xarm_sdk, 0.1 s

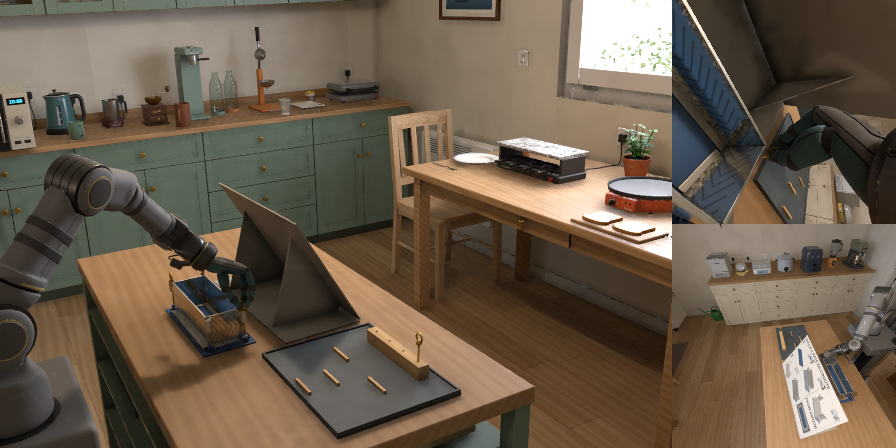R 535 184 94, 8 -42 -91, 100 2 8, 0, tips 13 30 105, 17 43 106, 4 43 106. Base. Camera 66 -1125 716, 45 84 -31, 87 -48 -4
arm.set_servo_cartesian([534.7, 183.9, 93.6, 174.6, 24.5, 88.8])
arm.set_gripper_position(5)
arm.move_thumb(12.6, 29.9, 104.5)
arm.move_index(17.3, 42.7, 105.6)
arm.move_middle(3.8, 43.1, 105.7)
base.move(0.0, 0.0, 0.0)

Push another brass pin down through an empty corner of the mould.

arm.set_servo_cartesian([534.8, 183.9, 93.0, 174.7, 24.5, 88.8])
arm.set_gripper_position(19)
arm.move_thumb(12.6, 29.0, 104.5)
arm.move_index(17.3, 43.5, 105.6)
arm.move_middle(3.8, 44.1, 105.7)
base.move(0.2, 0.2, 0.0)
